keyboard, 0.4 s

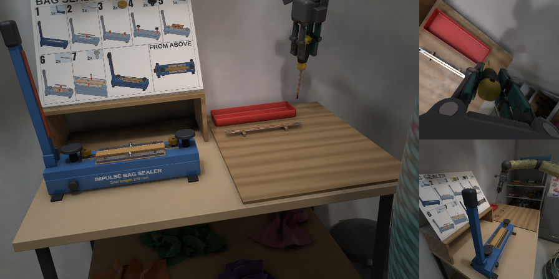R 249 222 1111, -5 96 27, 88 -8 46, 31. Base. Camera 435, -3 40 92, 100 7 0

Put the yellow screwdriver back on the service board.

> d34 f36 w30 i1 e15 j5 x31
